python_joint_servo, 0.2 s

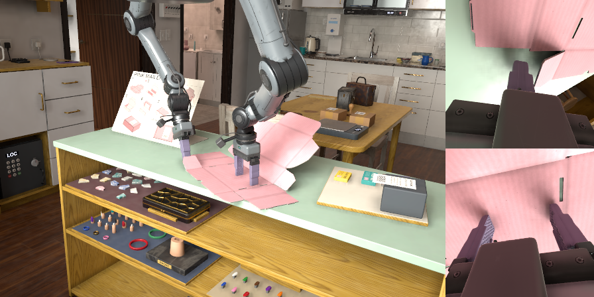R joints 21 17 -78 78 -40 -58 114, 267 -32 16, 8 0 -100, -2 -100 0, 85. L joints 9 56 -80 94 -19 -13 96, 162 224 20, -1 -42 -91, -2 -90 43, 0. Torso joints 646. Base. Camera -425 -1088 509, 47 83 -30, 88 -48 4
right.servo_j([0.365, 0.303, -1.368, 1.364, -0.691, -1.016, 1.996])
right.gripper.move(0.085)
left.servo_j([0.165, 0.979, -1.402, 1.649, -0.337, -0.220, 1.675])
left.gripper.move(0.000)
torso.move(0.646)
base.move(0.000, 0.000, 0.000)

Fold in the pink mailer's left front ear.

right.servo_j([0.374, 0.296, -1.410, 1.332, -0.627, -0.987, 1.973])
left.servo_j([0.161, 0.957, -1.400, 1.659, -0.336, -0.255, 1.680])
torso.move(0.645)
